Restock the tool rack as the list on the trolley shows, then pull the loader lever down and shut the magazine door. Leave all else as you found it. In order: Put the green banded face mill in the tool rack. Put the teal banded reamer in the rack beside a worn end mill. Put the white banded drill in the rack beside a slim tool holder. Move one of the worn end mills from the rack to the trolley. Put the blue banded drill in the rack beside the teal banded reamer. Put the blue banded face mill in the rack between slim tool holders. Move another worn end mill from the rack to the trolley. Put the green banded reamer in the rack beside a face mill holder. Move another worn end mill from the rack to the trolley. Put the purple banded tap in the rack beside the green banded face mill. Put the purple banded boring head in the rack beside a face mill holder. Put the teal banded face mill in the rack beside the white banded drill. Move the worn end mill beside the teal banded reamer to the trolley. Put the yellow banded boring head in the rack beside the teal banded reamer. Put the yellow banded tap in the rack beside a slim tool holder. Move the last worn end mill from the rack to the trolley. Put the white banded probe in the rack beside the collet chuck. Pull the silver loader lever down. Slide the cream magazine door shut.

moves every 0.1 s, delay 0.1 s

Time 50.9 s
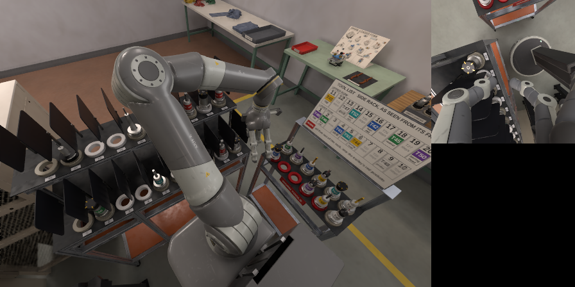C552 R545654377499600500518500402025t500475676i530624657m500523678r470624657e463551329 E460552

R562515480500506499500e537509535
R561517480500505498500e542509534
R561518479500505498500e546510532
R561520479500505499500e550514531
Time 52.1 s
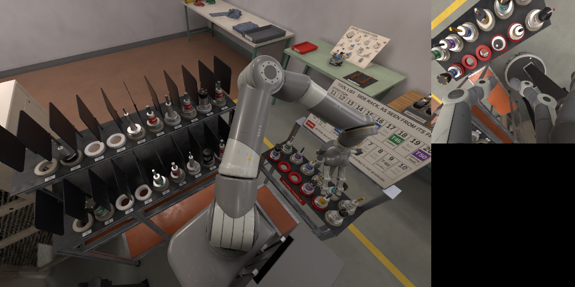C552 R624679349499600499494499400024t500475676i530624657m500522678r470624657e531569360 E460552

R560523480501506499500
R560523480501505499500
R560522480501505499500
R559522480500506499500
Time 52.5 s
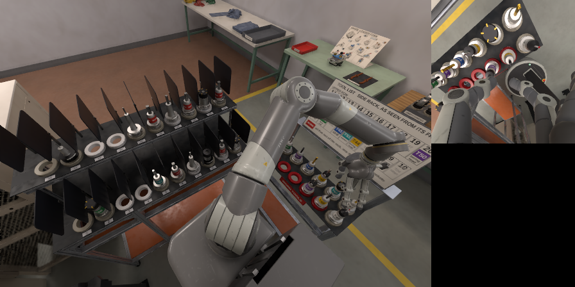C552 R650689341499600500486500401023t500475676i530624657m500522678r470624657e557582356 E460552

R557522481500506498500
R552521483501505498500
R547518485501504498500
R536514489501503499500
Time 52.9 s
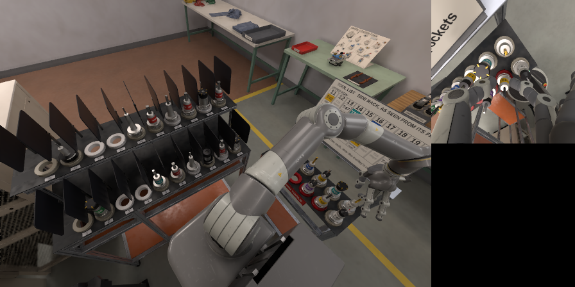C552 R674697332499600499478499402023t500475676i530624657m500522678r470624657e579596344 E460552

R524510493501502499500
R513505497
R504502500
hold
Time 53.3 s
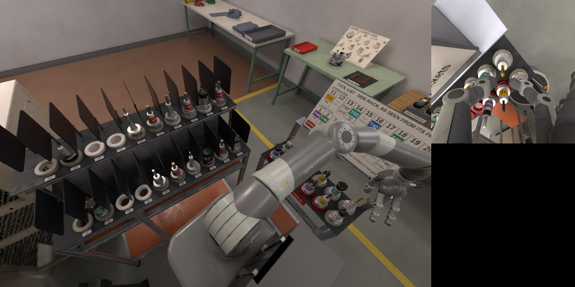C552 R683701329499600500476500403023t500475676i530624657m500522678r470624657e589604335 E460552

hold
hold
hold
R500509500
R501520500
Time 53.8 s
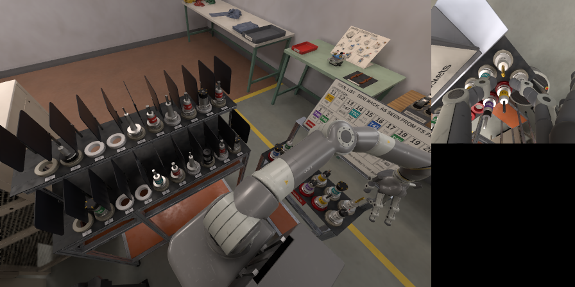C552 R683701329500600500476500403023t500475676i530624657m500522678r470624657e589604336 E460552

R501534500
R500541500t500504500m500496500
R499537500
R500525501t500505500m500496500
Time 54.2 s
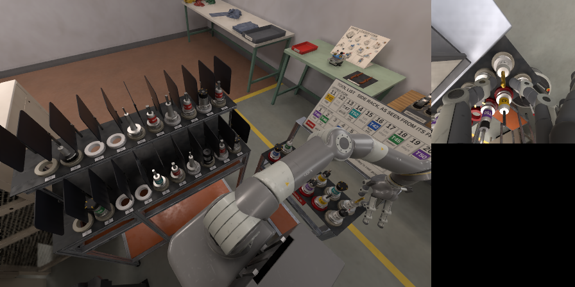C552 R683714329499600500476500403022t500476676i530624657m500522678r470624657e591613334 E460552

R500512500t500505500m500496500
Rt500504500m500496500
Rt500504500m500496500
Rt500504500m500495500
